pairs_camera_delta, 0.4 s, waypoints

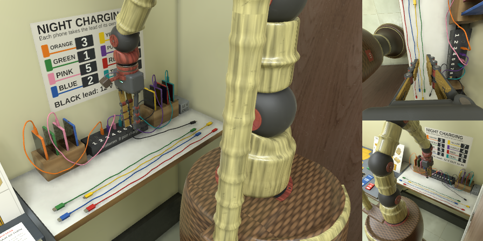R -159 3 1018, 0 85 52, -71 -37 60, 23. Base. Camera 695, 0 -86 -51

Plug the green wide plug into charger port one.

position x=-115 y=+93 z=-86 rotation rx=-0.7 ry=-0.5 rz=+0.0 | base forward=+0 left=+0 turn_left=+0.0
